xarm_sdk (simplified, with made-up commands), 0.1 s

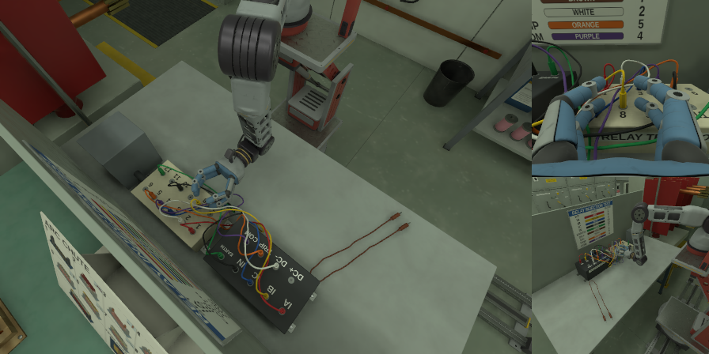R 735 174 109, 100 1 0, 1 -100 1, 38, tips 18 -28 147, 18 27 147, -18 29 147, -18 -32 147. Base. Camera 862 500 830, -36 -28 -89, -64 77 1
arm.set_servo_cartesian([735.5, 174.1, 108.7, 81.6, -89.2, 99.2])
arm.set_gripper_position(259)
arm.move_thumb(18.5, -27.6, 146.6)
arm.move_index(18.4, 26.7, 146.6)
arm.move_middle(-18.4, 29.4, 146.5)
arm.move_ring(-18.4, -32.2, 146.6)
base.move(0.0, 0.0, 0.0)

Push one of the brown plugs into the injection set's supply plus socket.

arm.set_servo_cartesian([698.9, 178.8, 117.7, 197.8, -86.7, -13.7])
arm.set_gripper_position(269)
arm.move_thumb(18.1, -28.0, 146.2)
arm.move_index(18.4, 27.9, 146.8)
arm.move_middle(-18.4, 28.1, 146.5)
arm.move_ring(-18.4, -30.1, 146.6)
